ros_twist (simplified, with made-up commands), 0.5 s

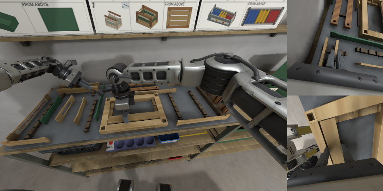R 362 107 49, -15 -3 -99, 97 20 -16, 39. L 550 373 50, 14 -64 -75, -98 -21 0, 7. Base. Camera 121 7 428, 71 6 -70, 8 -100 0

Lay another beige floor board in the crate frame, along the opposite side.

right_twist: {linear: {x: 0.001, y: 0.000, z: 0.009}, angular: {x: 0.00, y: 0.00, z: 0.00}}
right_gripper: {position: 0.054}
left_twist: {linear: {x: -0.001, y: -0.007, z: 0.041}, angular: {x: 0.00, y: 0.03, z: 0.03}}
left_gripper: {position: 0.000}
cmd_vel: {linear: {x: 0.000, y: 0.000}, angular: {z: 0.000}}
